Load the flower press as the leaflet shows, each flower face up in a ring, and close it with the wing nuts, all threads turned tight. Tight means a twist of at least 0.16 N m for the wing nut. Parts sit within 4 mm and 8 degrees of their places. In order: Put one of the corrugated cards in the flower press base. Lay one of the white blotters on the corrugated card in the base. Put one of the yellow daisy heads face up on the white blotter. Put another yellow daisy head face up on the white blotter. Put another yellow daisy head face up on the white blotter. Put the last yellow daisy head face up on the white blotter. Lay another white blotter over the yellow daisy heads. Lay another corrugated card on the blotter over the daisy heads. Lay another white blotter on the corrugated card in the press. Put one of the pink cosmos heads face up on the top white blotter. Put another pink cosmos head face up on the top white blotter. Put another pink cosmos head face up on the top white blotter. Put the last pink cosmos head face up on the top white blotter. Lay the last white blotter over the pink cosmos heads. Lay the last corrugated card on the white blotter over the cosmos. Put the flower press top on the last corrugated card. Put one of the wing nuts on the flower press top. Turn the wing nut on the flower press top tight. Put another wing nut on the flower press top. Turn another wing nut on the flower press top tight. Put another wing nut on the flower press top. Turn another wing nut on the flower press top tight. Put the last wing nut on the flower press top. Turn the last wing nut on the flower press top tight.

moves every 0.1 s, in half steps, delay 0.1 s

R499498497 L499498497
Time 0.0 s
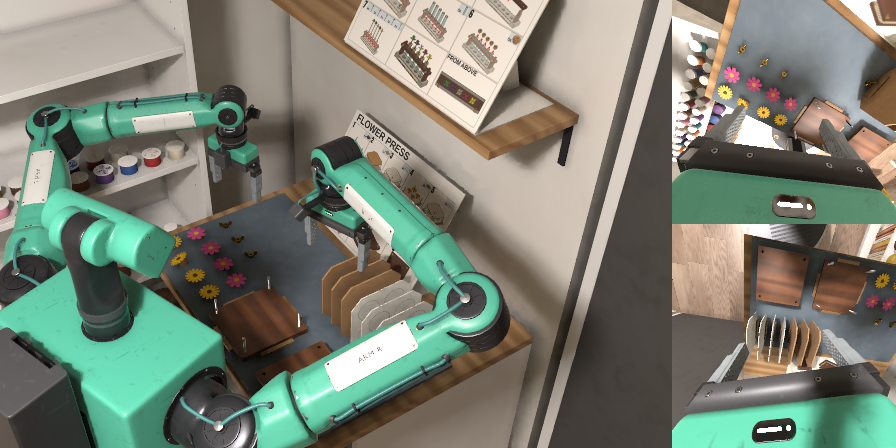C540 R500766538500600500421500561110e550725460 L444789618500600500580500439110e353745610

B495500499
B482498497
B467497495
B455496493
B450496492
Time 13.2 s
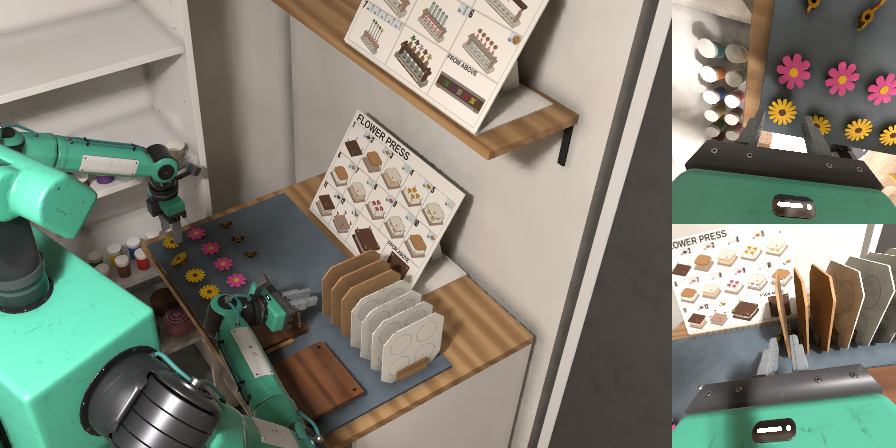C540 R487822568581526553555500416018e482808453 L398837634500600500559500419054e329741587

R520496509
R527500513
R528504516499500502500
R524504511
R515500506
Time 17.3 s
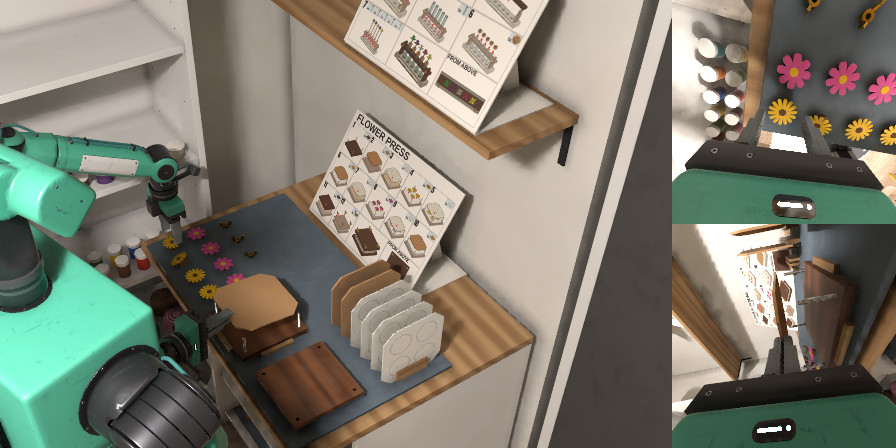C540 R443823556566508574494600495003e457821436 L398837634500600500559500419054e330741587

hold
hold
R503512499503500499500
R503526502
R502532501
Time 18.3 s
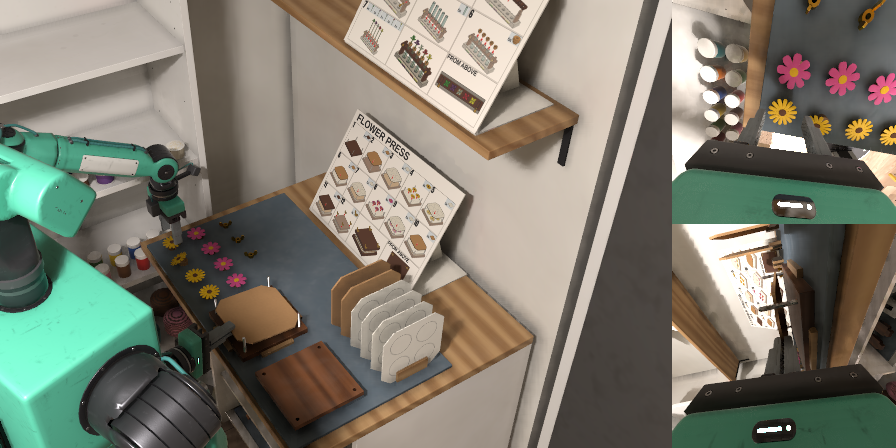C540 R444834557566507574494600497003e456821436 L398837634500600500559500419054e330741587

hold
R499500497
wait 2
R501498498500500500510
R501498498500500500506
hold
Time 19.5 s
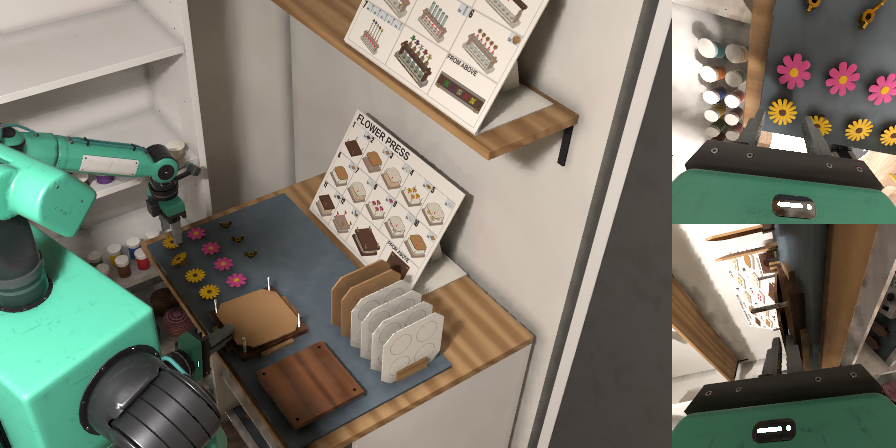C540 R443837556566507574493600496008e455822436 L398837635500600500559500419054e330741587

R484440484479498484500e503500499
R506428485469498478500e521498500
R530432483463498472500
R552446477459498470500
R567462471458498469500
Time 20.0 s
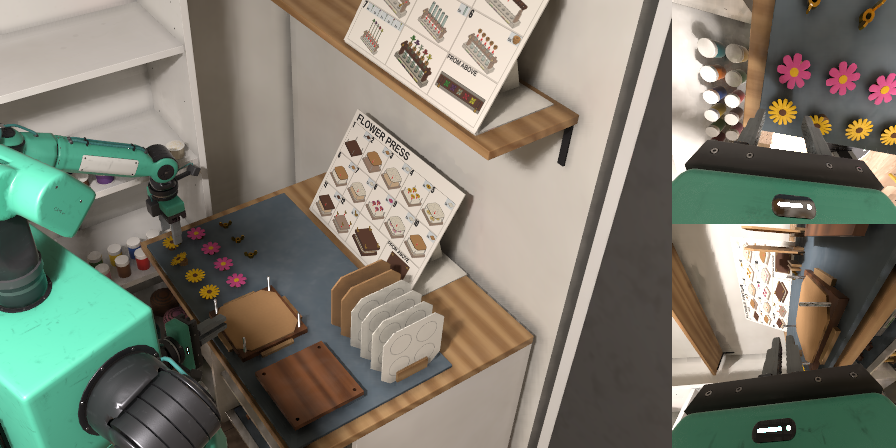C540 R442823552567513573509596474008e457822434 L398837634500600500559500419054e330741587

R574474466459498467500
R578478464459500467500
R578478464459500470500e562486487
R577480465459498470500e566482489
R580480465458498469500e564482488
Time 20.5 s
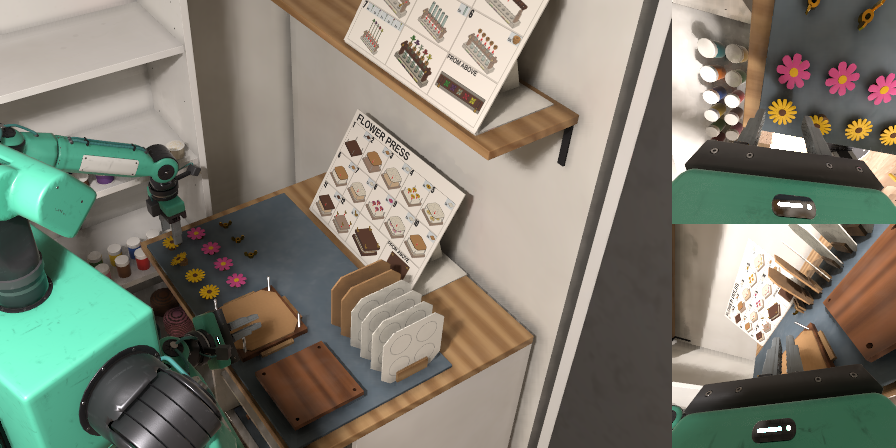C540 R461816543571522567535572440008e472820429 L398837634500600500559500419054e330741587

R580482465458500469500e564480488
R581484470458500469500
R585492479459498470500
R590508500461498471500
R590524519465500473500
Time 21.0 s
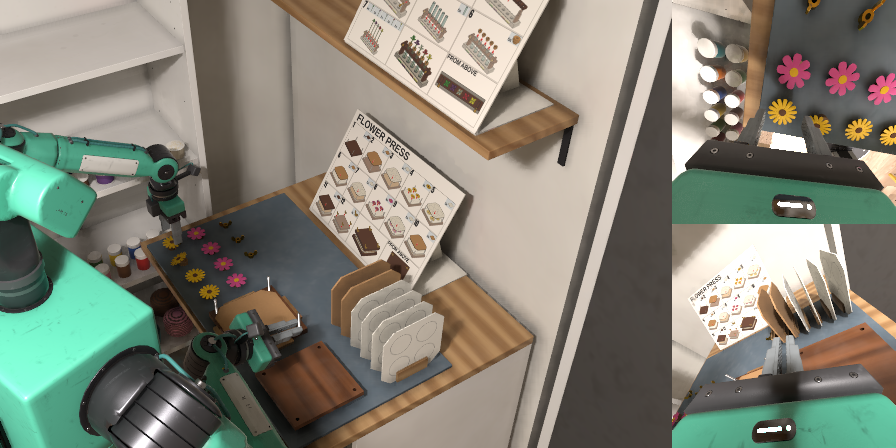C540 R481812536576526560550535421008e490814425 L398837634500600500559500419054e330741587

R579534531472500480500
R565534532478498485500
R541522521486500492500
R520510509495500497500
hold
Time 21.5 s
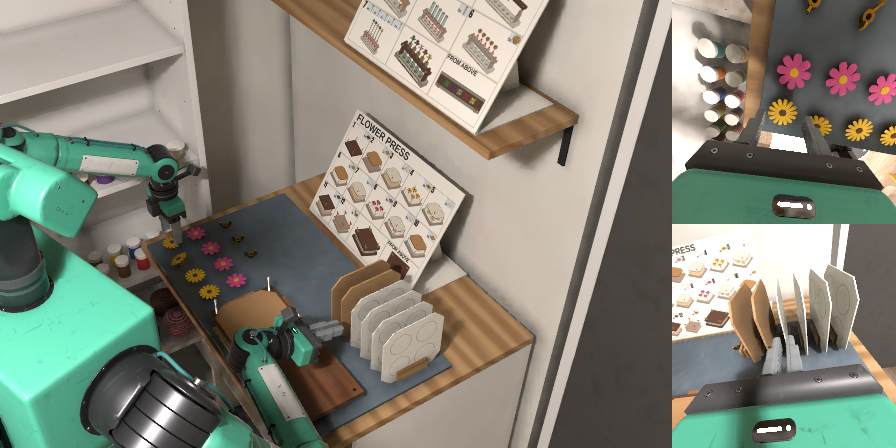C540 R502820543581526553554501416008e498808429 L398837635500600500559500419054e329741587

hold
R499498497500500500500
hold
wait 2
R510500503500500500511
R519504511
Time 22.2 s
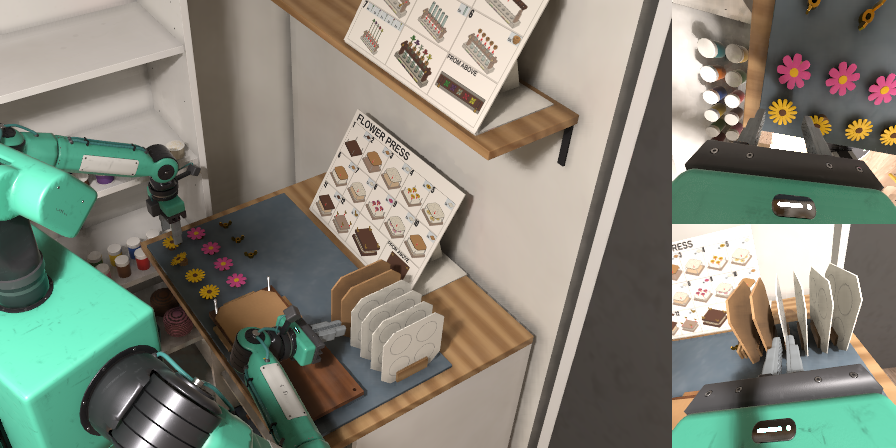C540 R503821544581526553555500416008e498808429 L398837635500600500559500419054e329741586

R528508516
R530510517
R523506513
R513502505
R506500501
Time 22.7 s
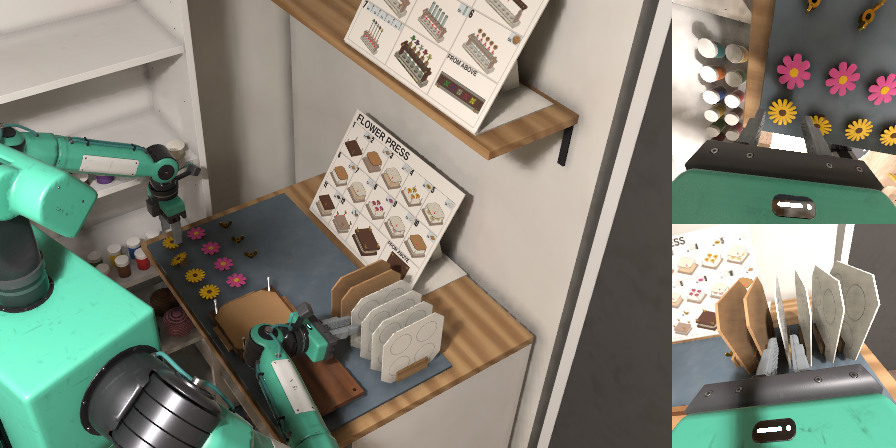C540 R509823548581526553554500416019e500807432 L398837635500600500559500419054e329741586

hold
hold
hold
R499498497500500500481
hold
hold
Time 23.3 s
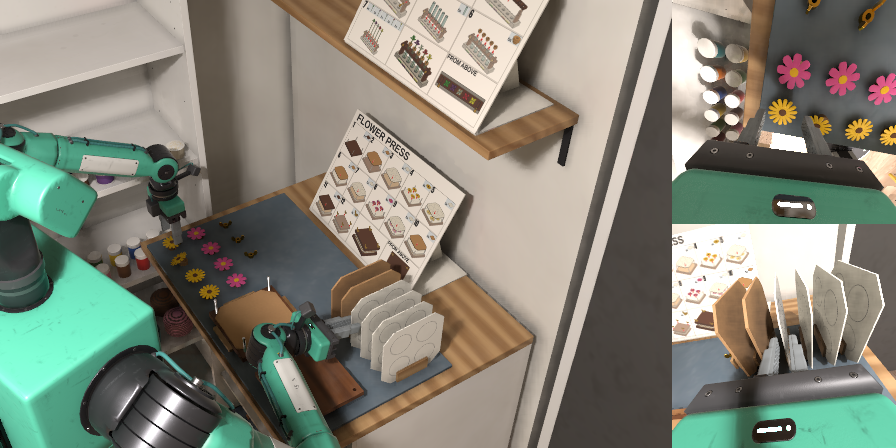C540 R510823549581526553555500416004e500806432 L398837634500600500559500419054e329741586

hold
R493488492 L498506496
R481472485 L495522497
R464454475 L495526497
R445438462503500499500 L497520498
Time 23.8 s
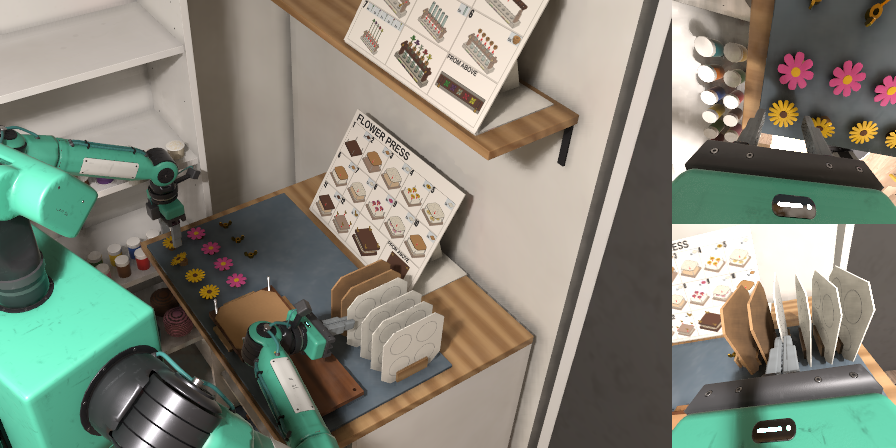C540 R507819547581526553555500416001e500806431 L397841635500600500559500419054e330742586

R433434453504500500500e494504494 L499510497
R426442449505500503500
R422450447505500503500
R418454447507500504500
R416462450509502508500
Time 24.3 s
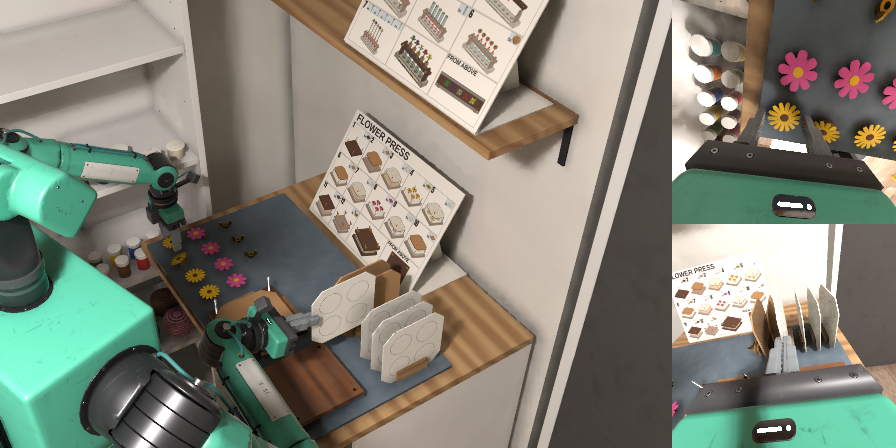C540 R488804534580526554555504417001e497809429 L397843635500600500559500419054e330744586

R411468459516502512500e436534499
R416486478527502517500e419542489
R432506503538502526500e425534490
R450524524543502529500
R459532536542502531500
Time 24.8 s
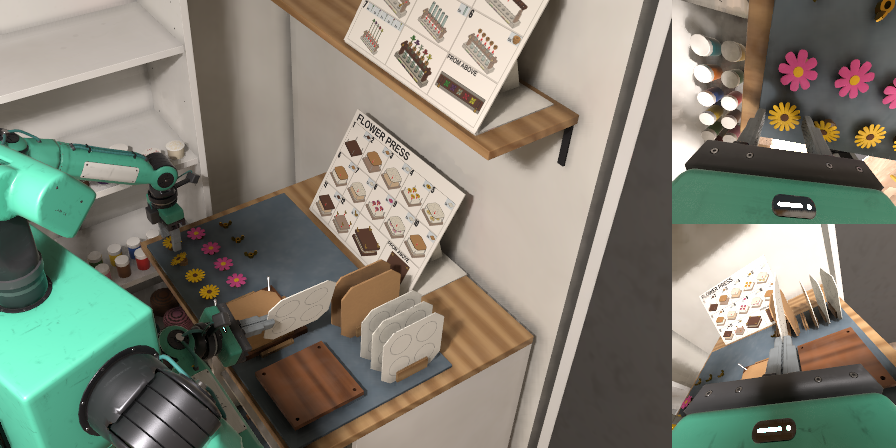C540 R467800529576526559551533420001e480818427 L397843634500600500559500419054e331744586

R464536539542502531500
R464536539544502532500
R464534539544502532500
R465534538544500532500
R467532539544500532500
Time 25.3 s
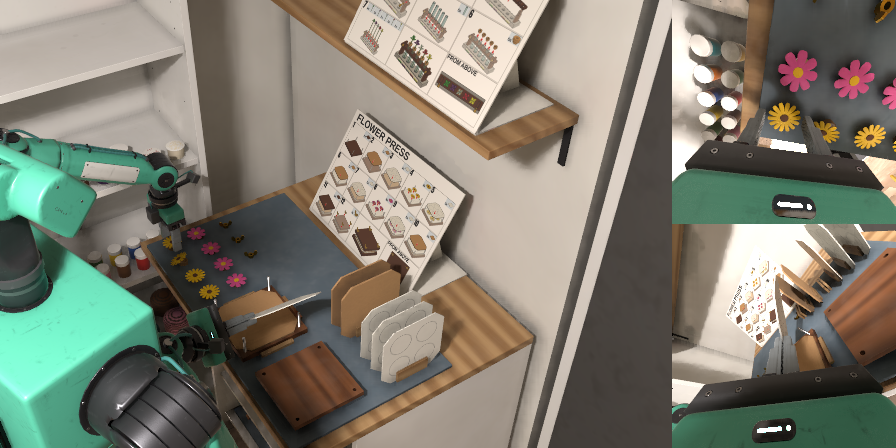C540 R457810541571521567533575442001e468821427 L397843635500600500559500419054e331744586

R467534539542502531500e470502517
R464534539542502531500e471502523
R464532539544502532500
R469530535542502531500
R472528533538500526500
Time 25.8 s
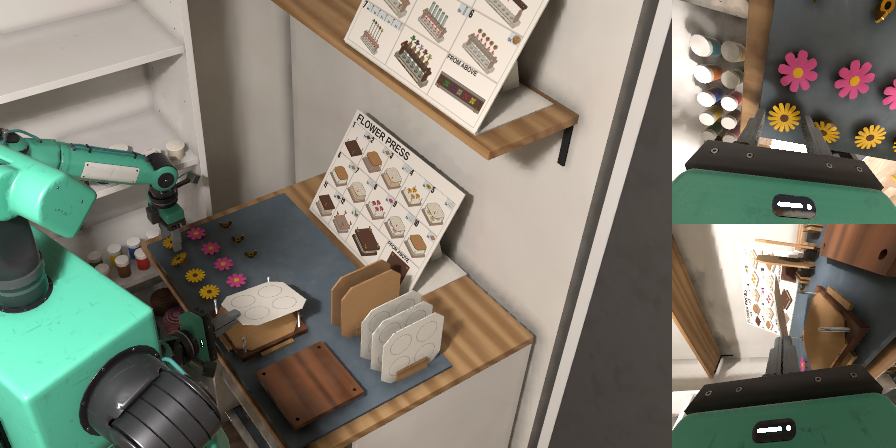C540 R448820552567512573506597478001e459822431 L397843635500600500559500419054e331744586

R478522522528500520500
R487510511516500512500
R496502502506500506500
R501500498
hold
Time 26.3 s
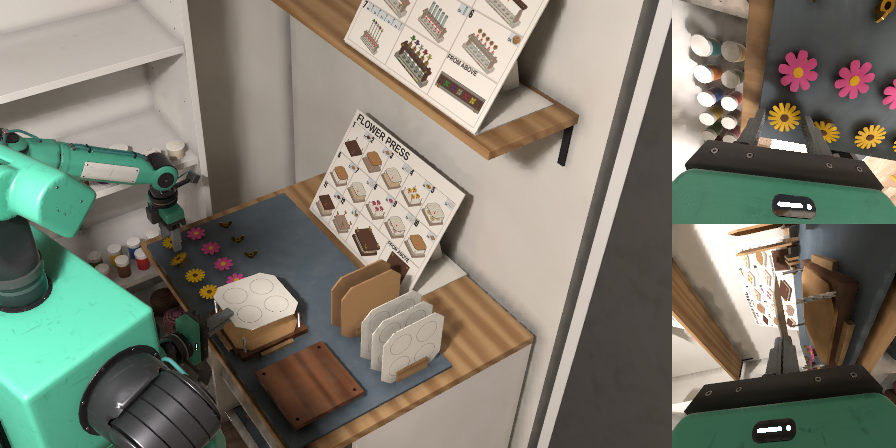C540 R444824557567508574493600496001e454822435 L397843635500600500559500419054e331744586

R499498497
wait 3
R502510497502500501500
R502524497
R502530497503500499500
R501532498
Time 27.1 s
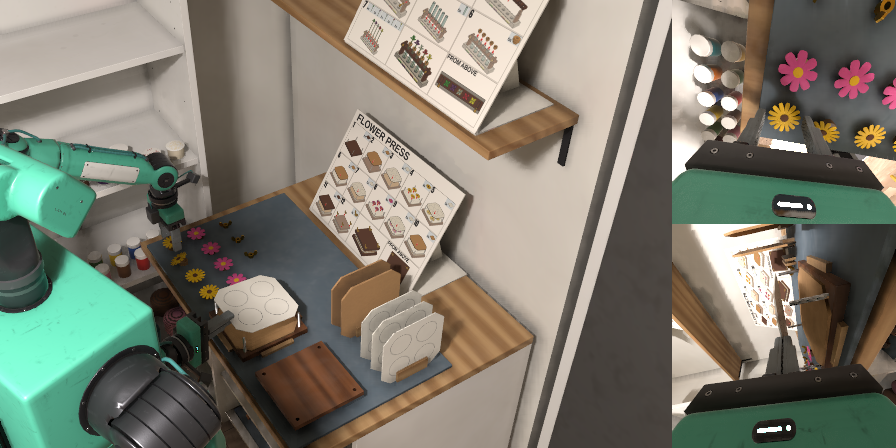C540 R444826557566508574493600496001e454822434 L397843635500600500559500419054e331744586

R499532497
R499530497
R500524496
R502514497
R501506498499500502500
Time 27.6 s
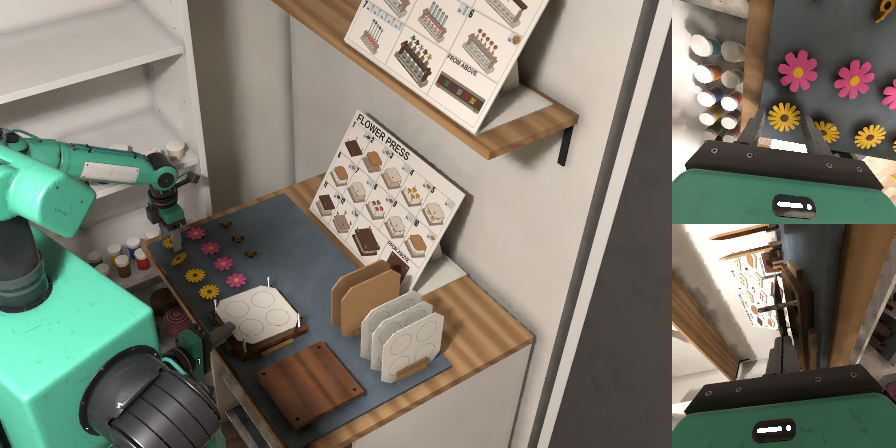C540 R444835557566507574494600497001e453822435 L397843635500600500559500419054e331744586

hold
R499498497
hold
R500498496500500500510 L501496498500500500487
R500498496500500500507
R501498498 L500498496
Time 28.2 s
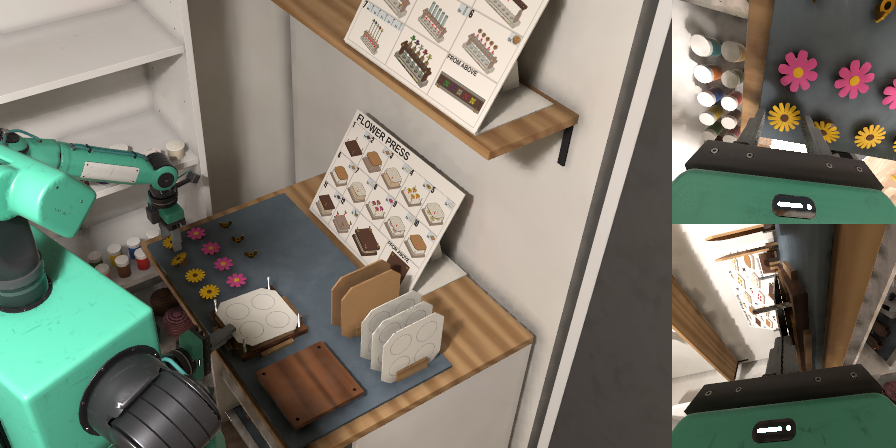C540 R444836557566508574493600496004e453822435 L397843635500600500559500419049e331744586

L500498496
R498498496 L500494496
R485498487 L504474493
R471492479499500497500 L512454486
R472466480491500492500e492500498 L537450463
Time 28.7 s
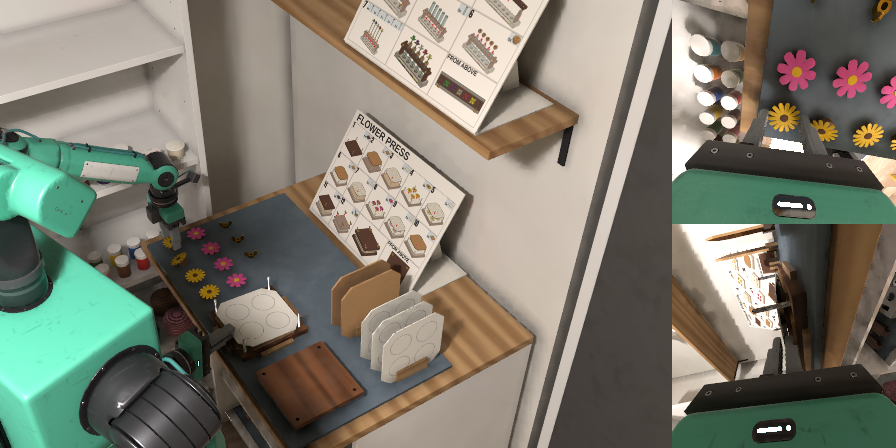C540 R443836556566508574493600496006e452822434 L397841634500600500559500419046e330743586

R487440483479500484500 L561458440499500502500
R513430477469500478500 L577464429e535484508
R539434467463498472500 L581470426e543490508
R565450454461498471500 L579476425e544494507
R580468444463498472500 L580484423e550502505
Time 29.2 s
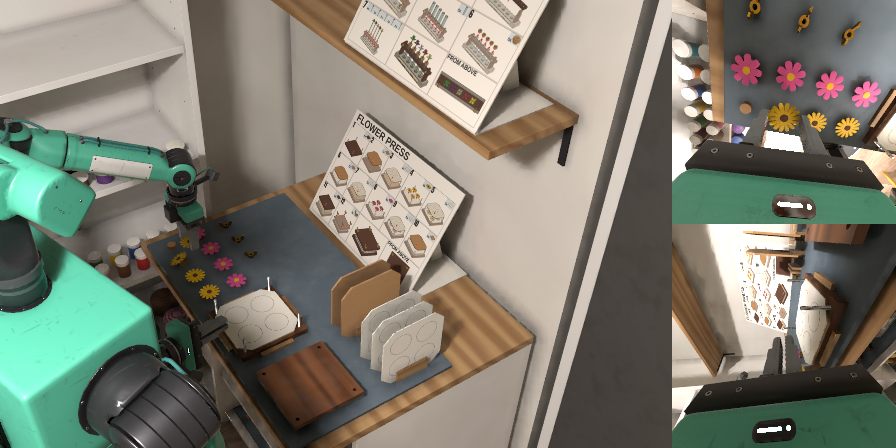C540 R443822550567513573509596474006e455823430 L414831620500600500559500419046e335738588

R585480440465498473500 L579490425e557502505
R586482438466500474500 L579494425
R586484438466500474500 L580498423
R586484438465498473500e574480454 L580498423
R586484438466498474500e577474456 L579498425
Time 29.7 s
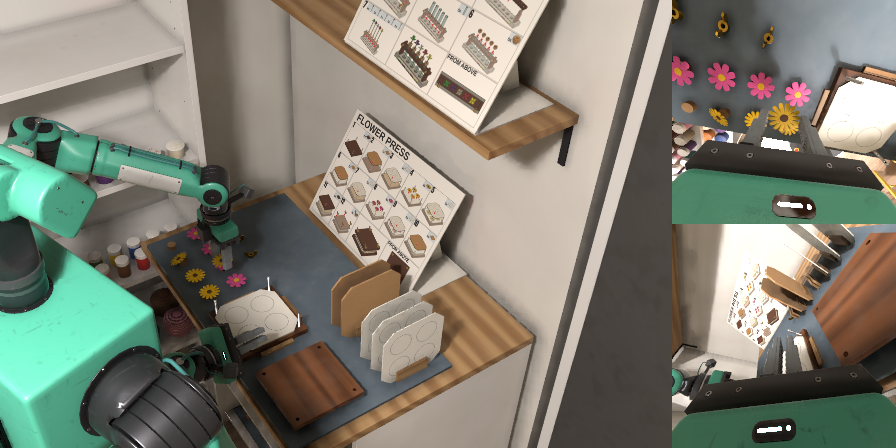C540 R465817534570521568531577444006e472822417 L436829600500600500559500419046e350739589

R586482438466500474500e574472454 L579498425
R587482436466500474500e571468455 L575508428
R586484438465500476500e572462453 L565518438
R589488444464500475500 L540540461
R593494458465498473500 L517554482
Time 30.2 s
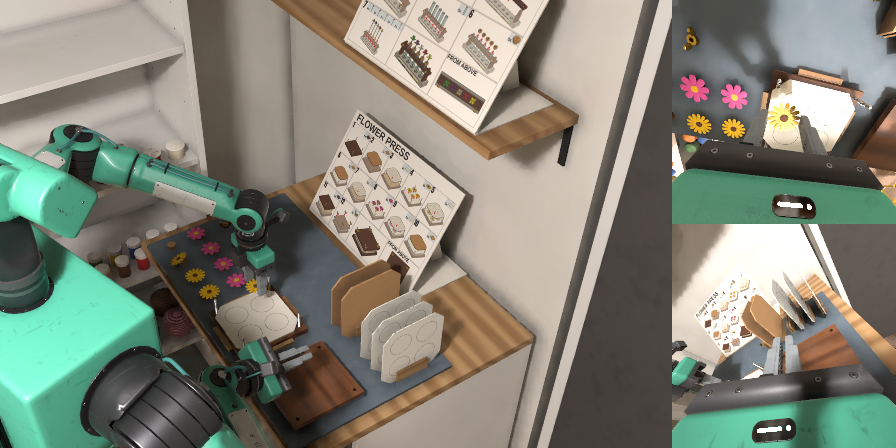C540 R489813518575525561547545424006e493813404 L456831581499600500559500419046e370743586

R593512486466498474500 L502542497
R590526512467500477500 L497522501
R578534528472500480500
R565534532478500485500
R540522523487500490500
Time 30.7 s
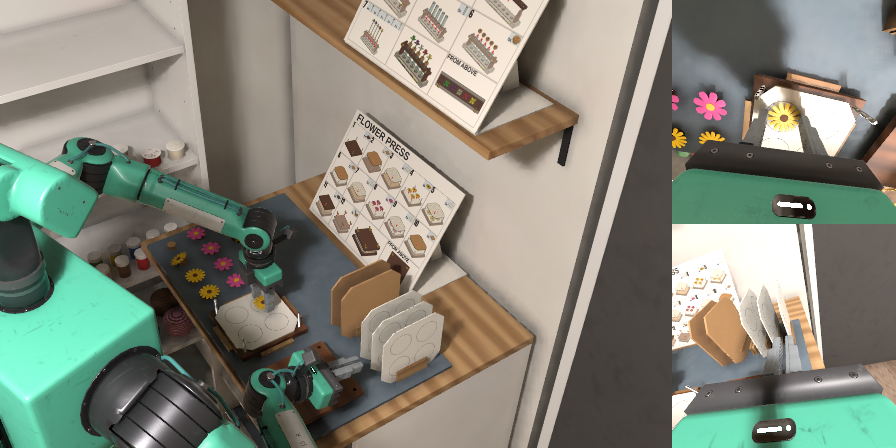C540 R511816515580526555554511417006e507804400 L458840579500600500559500419046e373748584

R516510512 L498498496
R502502501498500499500
R498498499
R498498499
hold
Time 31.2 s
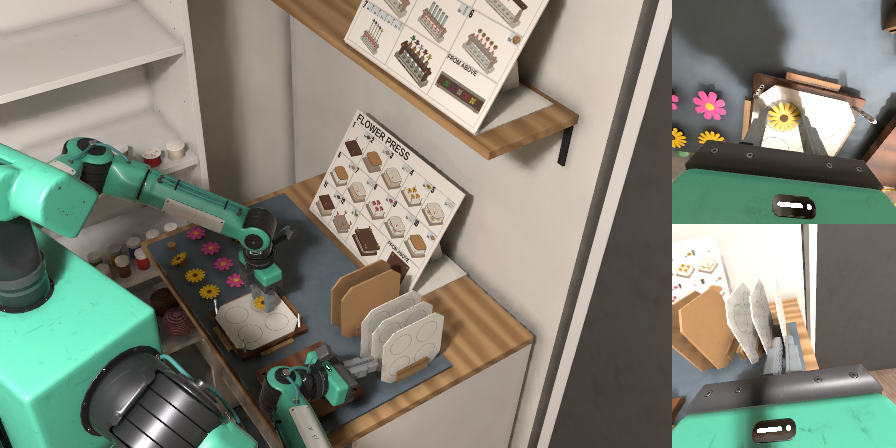C540 R519821519581525553554500416006e508803403 L458840579500600500559500419046e373748584

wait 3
L498498499
R496498500
L497500501
hold
hold
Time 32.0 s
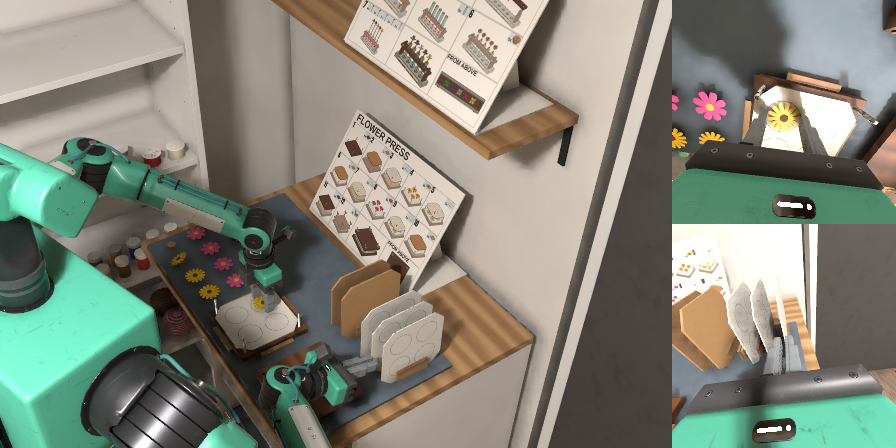C540 R519821520581526553554500416006e508803404 L458840579500600500559500419046e373748584

hold
L497498501
L498500503500498500500
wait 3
L498498499501500498510
L498498499501500498509
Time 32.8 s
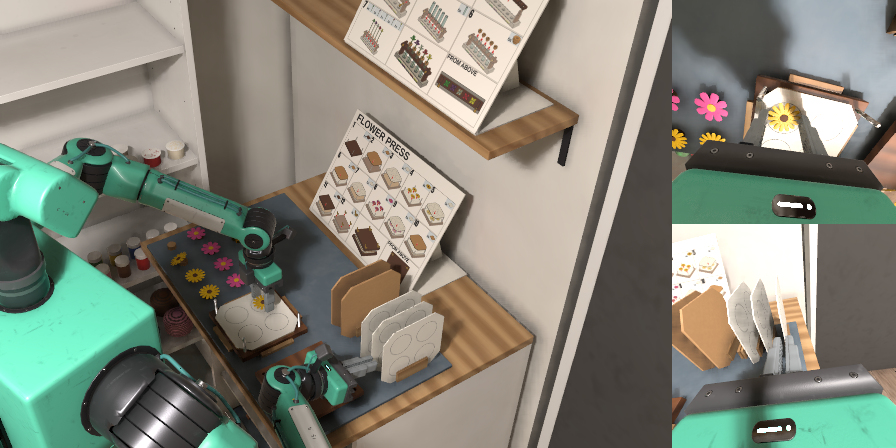C540 R519821520581526553554500416006e508803404 L458841580500600500559500420046e373749584

L497498498500500500500
hold
L498486499e506490501
L498464499e502478505
L485448506e482470511
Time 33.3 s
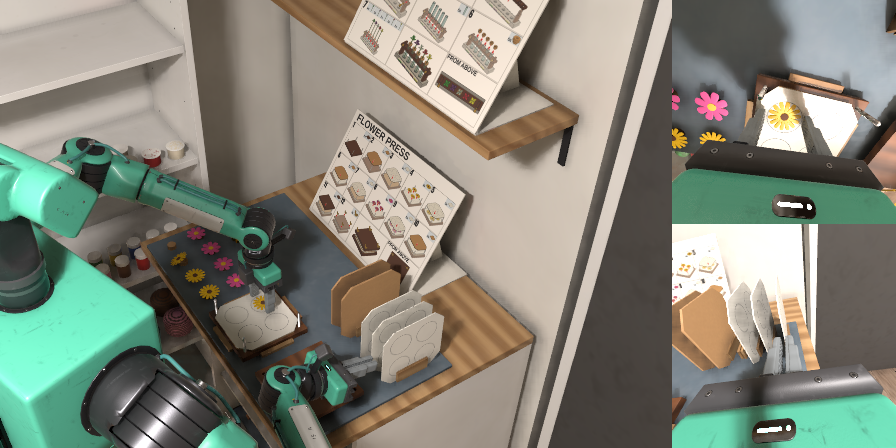C540 R519821520581526553554500416006e508803404 L458840580500600500559500420055e373748584

L461442520
L436456535
L419480546
L412498549
L412504549e428490505
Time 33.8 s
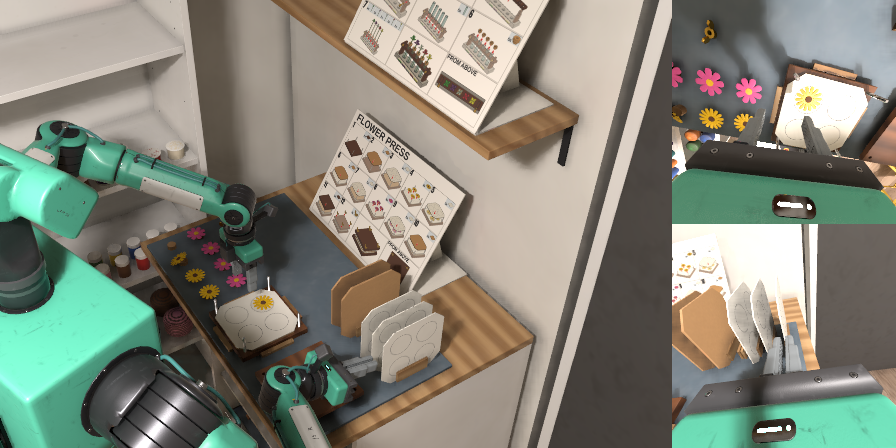C540 R519821520581526553555500416006e508803403 L446829587500600500559500420055e359741588

L412508549
L412514549
L417520545
L427526539
L449526529e472504496
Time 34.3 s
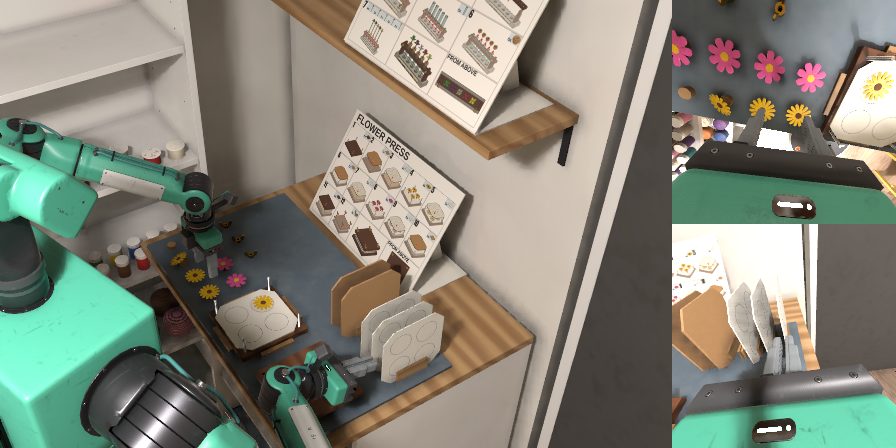C540 R518821520581526553555500416006e508803403 L422832600500600500559500420055e338740588

L477518512
L497508501
hold
hold
hold
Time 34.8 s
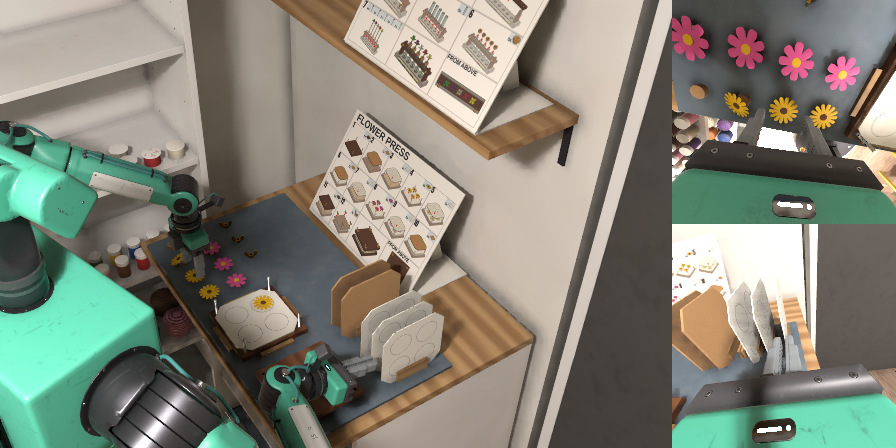C540 R519821520581526553554500416006e508803404 L416837604500600500559500420055e334740587

hold
L499498497
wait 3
L499516497
L499532497
L499530497
L500516500
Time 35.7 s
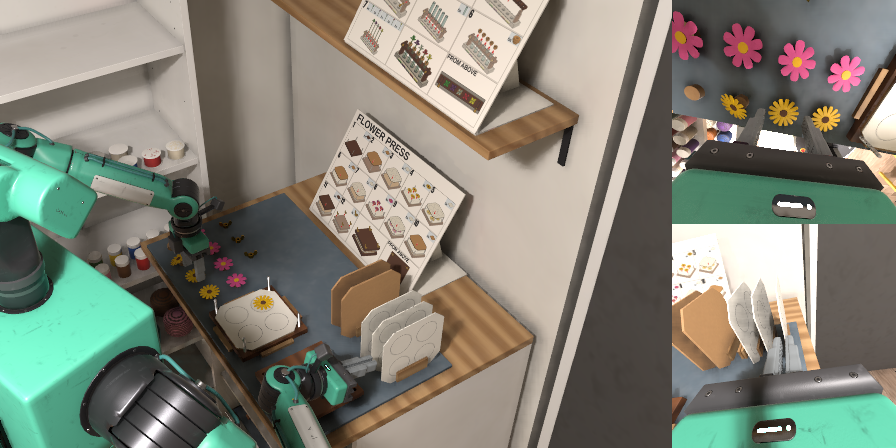C540 R518821520581526553554500416006e508803404 L416841604500600500559500420055e335742587

hold
L499500497
hold
hold
L499498497500500500487
hold
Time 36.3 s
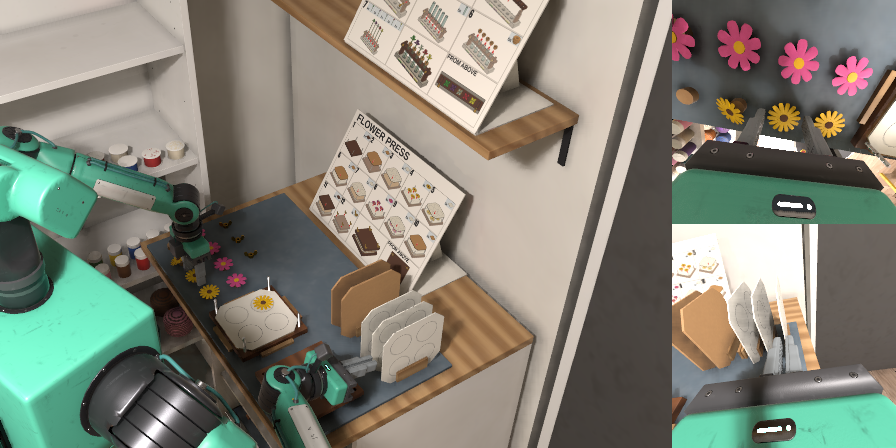C540 R518821520581526553554500416006e508803404 L416843604500600500559500420055e336744587

hold
hold
L501494498
L502476497
L509456492
L534448473
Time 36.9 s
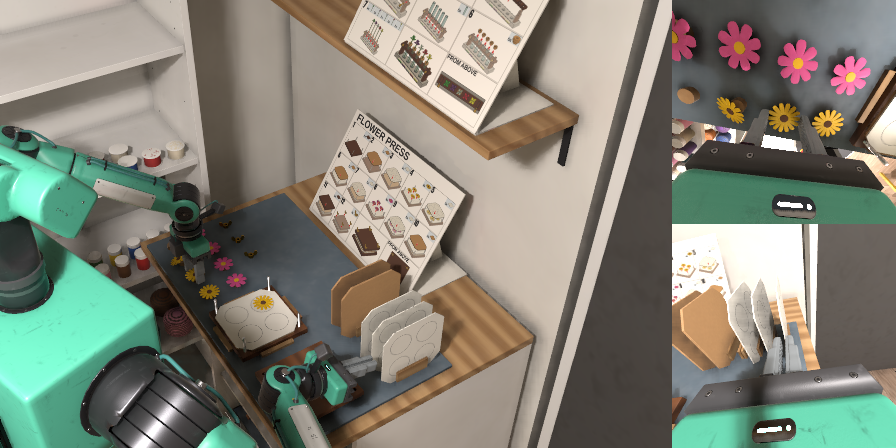C540 R518821520581526553554500416006e508803404 L416842604500600500559500420045e336743587

L559452453e542480507
L575460441502498501500
L580468440
L579480437
L579486437498500499500e582506498
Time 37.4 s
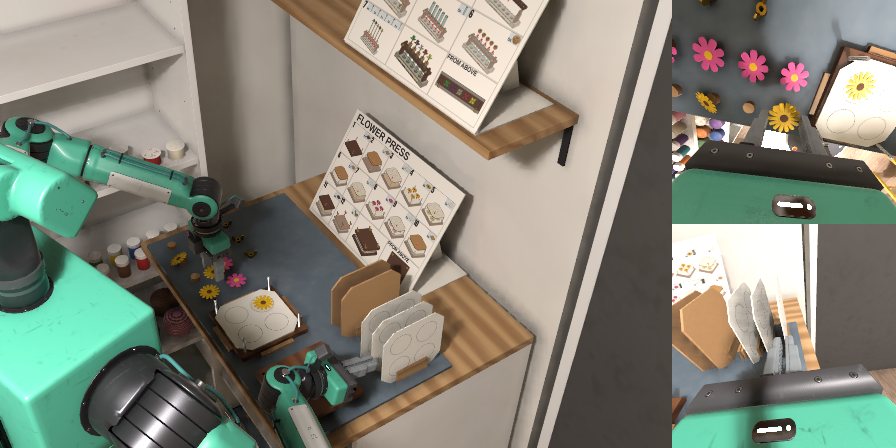C540 R519821520581526553554500416006e508803404 L432830593500600500560501420045e346739589

L580494435e584506494
L582496436500498500500e584510490
L582498436e587514485
L580500440e587514480
L572510442e577518477
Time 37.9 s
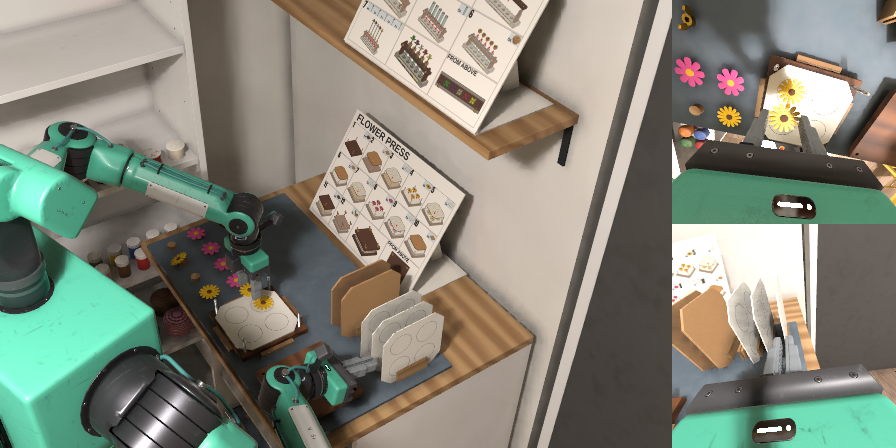C540 R518821520581526553554500416006e508803404 L452829578499600500561500421045e368741587

L560524451e567524476
L535542471501498498500e544532479
L510552490e522534485
L499540497e509522492
L498522499
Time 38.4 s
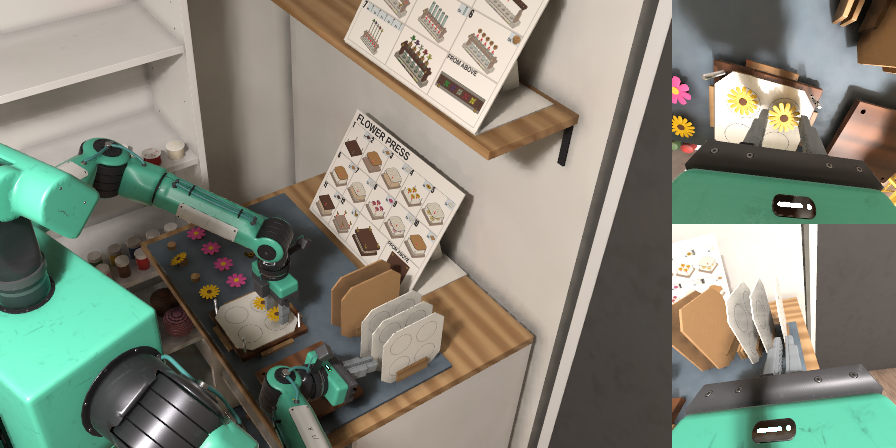C540 R519821520581526553554500416006e508803404 L467837566499600500562501421045e383748581

hold
L498500499
hold
hold
hold
L498498499500500500510
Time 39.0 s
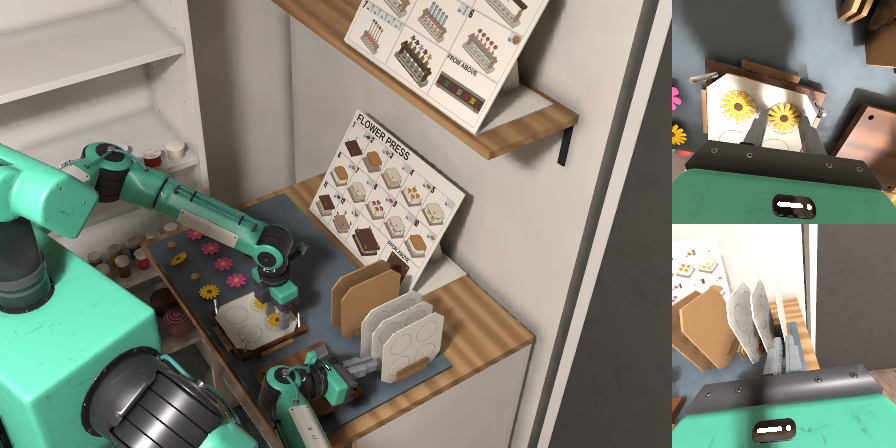C540 R519821520581526553554500416006e508803403 L467841566500600500562500421045e383749581

hold
hold
hold
L498486499
L498462499
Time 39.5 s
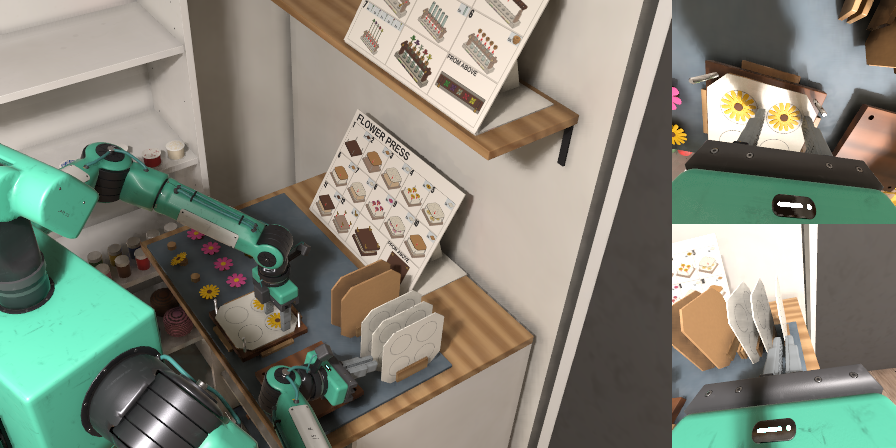C540 R519821520581526553554500416006e508803403 L467840566500600500562500421055e383749581

L482446508
L455444523
L430460539
L417480550e423476523
L409496552
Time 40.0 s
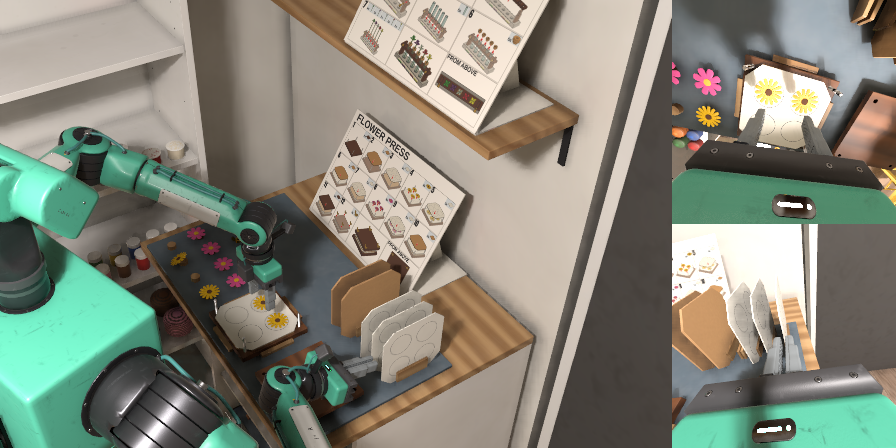C540 R519821520581526553555500416006e508803403 L457829572500600500562500421055e373743585

L408498554
L408500554
L408500554
L420514544e436494500
L443536532
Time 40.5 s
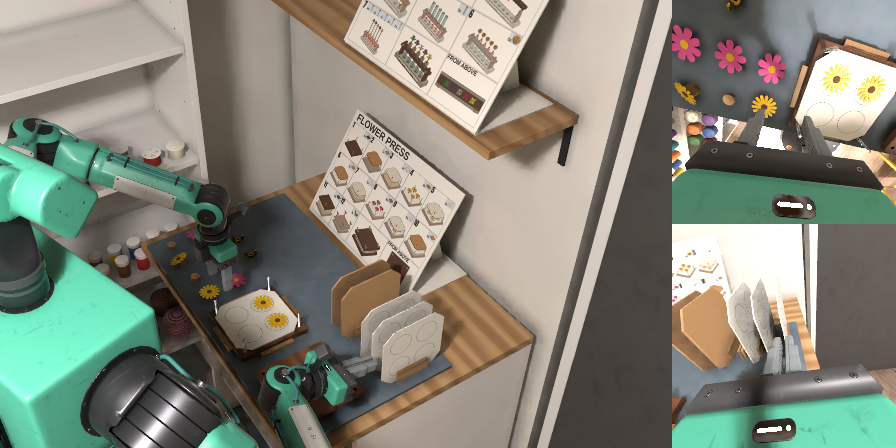C540 R519821520581526553555500416006e508803403 L432829587500600500562500421055e348740589

L469542519
L487530507
L497512501
L499502497
hold
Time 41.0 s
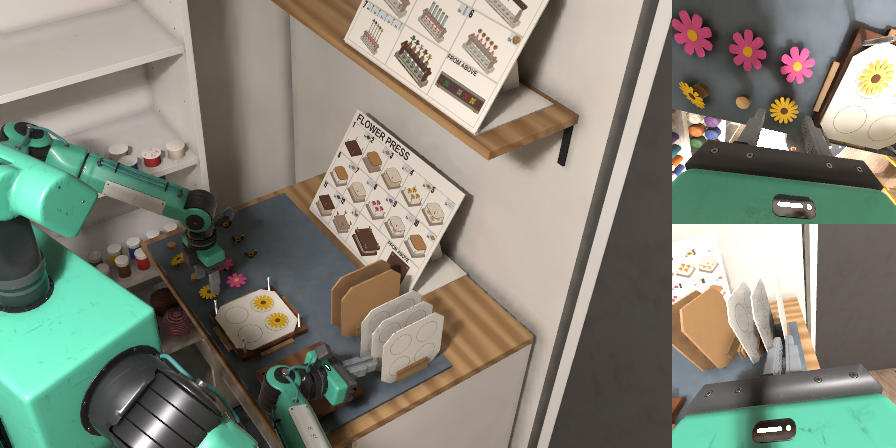C540 R519821520581526553554500416006e508803404 L426837591500600500562500421055e342742588

hold
hold
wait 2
L499516497
L501532498
L501530498
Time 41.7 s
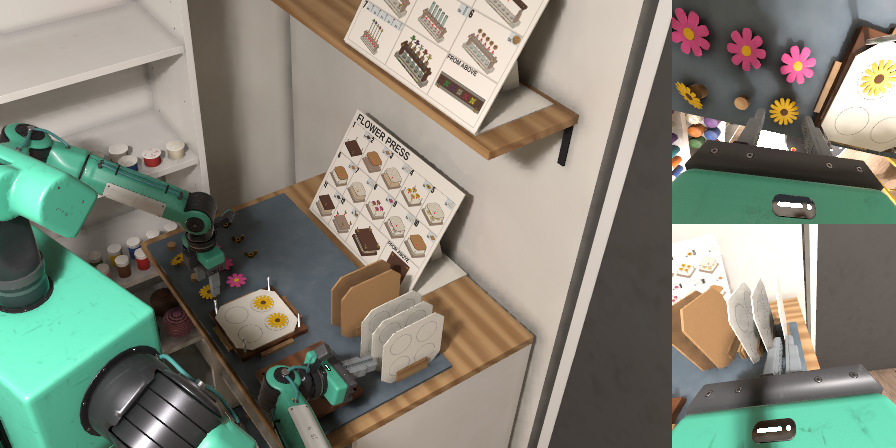C540 R518821520581526553554500416006e508803404 L426840591500600500562500421055e343742588

L501516498
hold
L498500496
hold
hold
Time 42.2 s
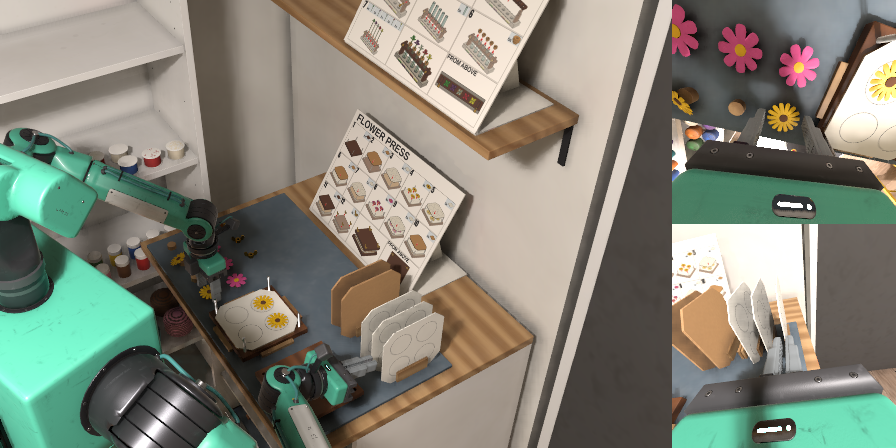C540 R518821520581526553554500416006e508803404 L426843591500600500562500421055e344745588

L500498500500500500487
hold
hold
L499498497
L499494497
L499478497
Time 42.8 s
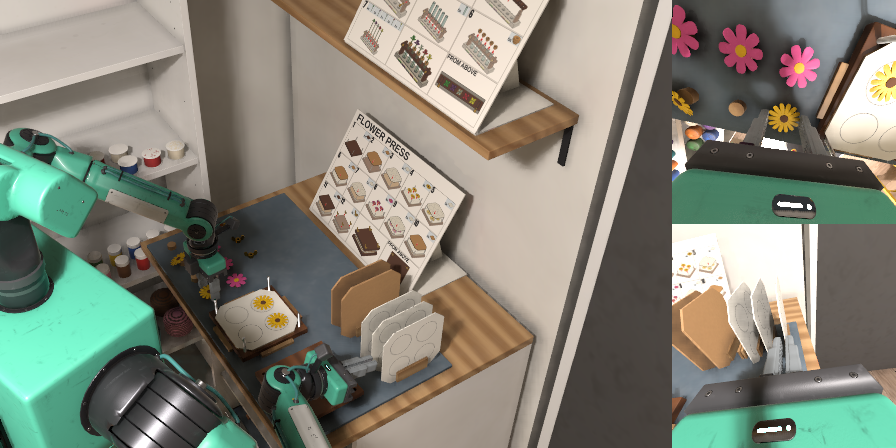C540 R519821520581526553554500416006e508803404 L426843591500600500562500421045e344745588

L500456496
L508438486e497470505
L521430471e510468506
L537452450500498500500e532482504
L553480431
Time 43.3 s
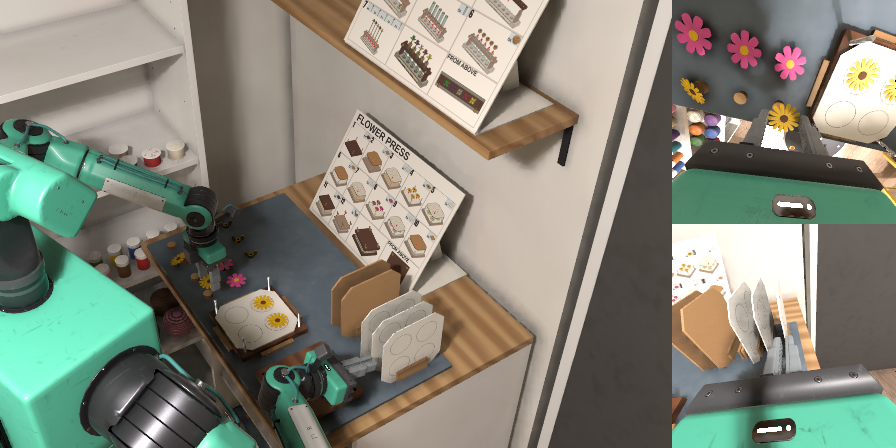C540 R518821520581526553554500416006e508803404 L428831588500600500562500421045e343739589

L561494424499498502500
L561498424500498500500
L559498423500498500500e573510493
L557500424498498499500e572510490
L553510431
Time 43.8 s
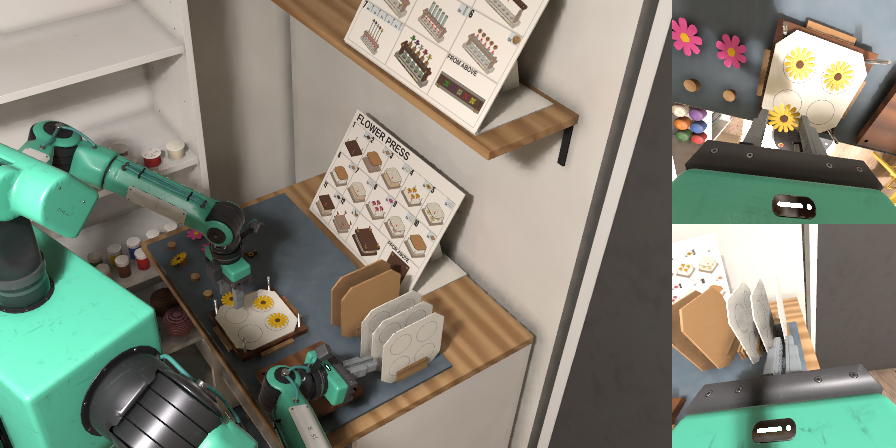C540 R519821520581526553554500416006e508803404 L444829569500600500563500423045e360741588

L541526443501498498500
L524542465
L509550489
L499538497
L497520501
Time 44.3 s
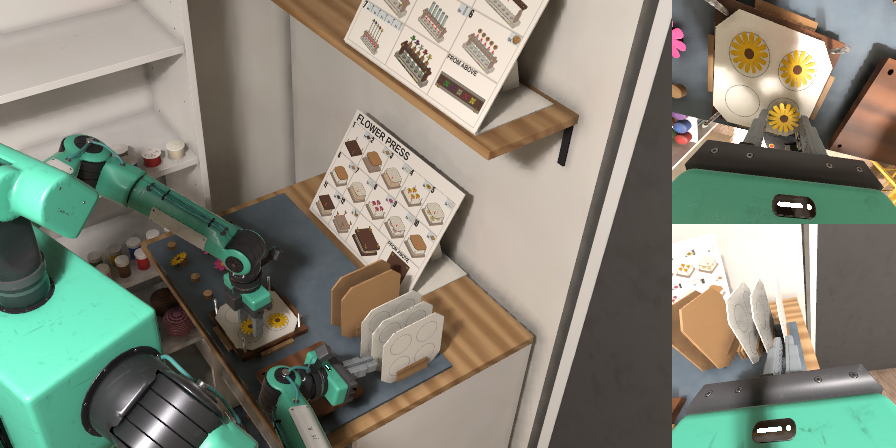C540 R519821520581526553554500416006e508803404 L454837557500600500564500423045e372748584

hold
hold
L498498499
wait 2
L498498499500500500510
hold
